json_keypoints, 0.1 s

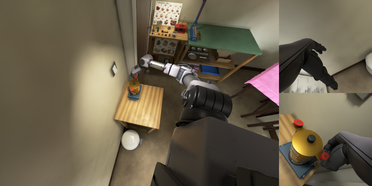R 430 -549 195, 0 0 -100, 84 53 0, 20, tips 13 28 124, 22 62 125, 5 64 126, -11 40 62, -27 38 57. L 170 295 165, 0 0 -100, -97 -25 0, 96, tips 15 12 123, 26 -105 124, 5 -106 125, -16 -106 122, -40 -102 103. Base. Head -67 63. Camera 184 -58 944, 17 -41 -89, -92 -39 0
{"right": {"points": [431.0, -549.4, 314.5, 413.7, -559.9, 194.6, 447.1, -538.7, 194.5], "thumb": [12.9, 28.3, 124.0], "index": [21.8, 62.1, 124.9], "middle": [5.0, 63.6, 125.7], "ring": [-11.4, 40.1, 62.5], "little": [-27.1, 37.8, 56.7]}, "left": {"points": [169.8, 295.2, 285.1, 113.6, 281.1, 165.0, 226.1, 309.6, 165.1], "thumb": [15.0, 12.0, 123.1], "index": [25.9, -105.4, 124.4], "middle": [5.0, -106.2, 125.3], "ring": [-16.1, -106.3, 121.7], "little": [-39.7, -102.0, 103.2]}, "base": [0.0, 0.0, 0.000], "head": [-1.171, 1.106]}

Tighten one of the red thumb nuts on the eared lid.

{"right": {"points": [431.0, -551.1, 315.1, 418.6, -554.9, 195.1, 442.3, -548.1, 195.0], "thumb": [19.6, 65.7, 106.7], "index": [20.0, 44.0, 118.0], "middle": [5.0, 40.4, 113.6], "ring": [-11.4, 40.1, 59.7], "little": [-27.1, 37.9, 55.0]}, "left": {"points": [169.8, 294.6, 285.0, 113.7, 280.5, 164.9, 226.2, 309.0, 165.0]}, "base": [0.0, -0.1, 0.000]}
